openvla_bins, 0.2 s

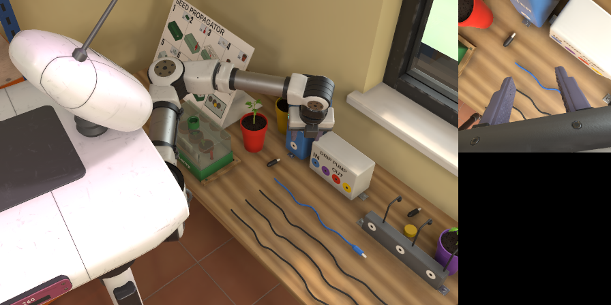R 206 -45 1394, 0 41 91, 100 2 -1, 52. Base. Camera 1217, -2 -68 -74

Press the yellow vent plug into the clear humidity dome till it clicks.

160 138 112 117 109 109 120 128 128 128
